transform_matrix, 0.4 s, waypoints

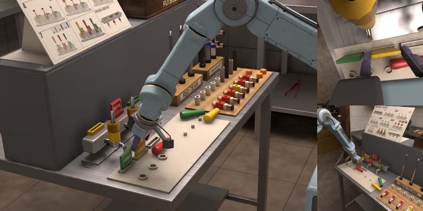R 681 117 55, 42 -1 -91, -1 -100 1, 63. Base. Camera 8 1260 741, 42 -82 -39, -89 -44 -4
matrix: 0.907 -0.008 0.420 0.681 -0.003 -1.000 -0.012 0.117 0.420 0.009 -0.907 0.055; gripper: 0.063
base: 0.000 0.000 0.000

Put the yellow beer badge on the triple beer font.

matrix: 0.907 0.001 0.421 0.682 0.005 -1.000 -0.008 0.117 0.421 0.009 -0.907 0.054
